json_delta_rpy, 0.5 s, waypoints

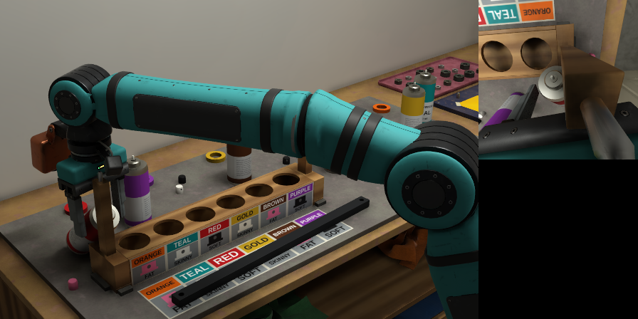R 811 145 103, -4 0 -100, 14 99 0, 73. Base. Camera 29 897 738, 49 -75 -44, -84 -55 -1

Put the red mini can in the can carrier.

{"arm": {"position": {"x": -0.3, "y": -0.4, "z": -6.0}, "rotation": {"roll": 0.0, "pitch": -0.1, "yaw": 0.0}, "grip": 0.30}}
